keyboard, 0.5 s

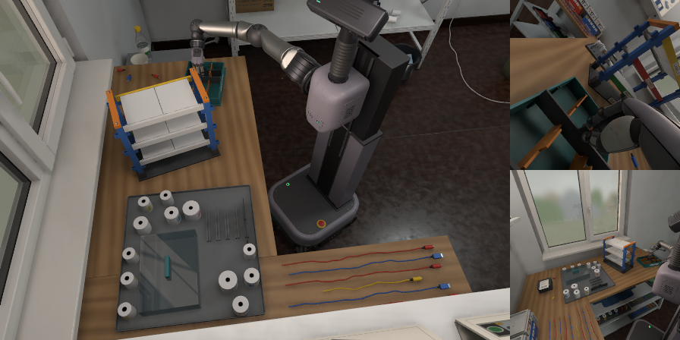R -248 1134 1258, -3 99 -16, -2 -16 -99, 0, tips 12 35 104, 21 44 105, 5 43 105, -9 37 47. Base. Camera 1207, 0 84 54, 100 0 0

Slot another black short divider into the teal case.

> f12
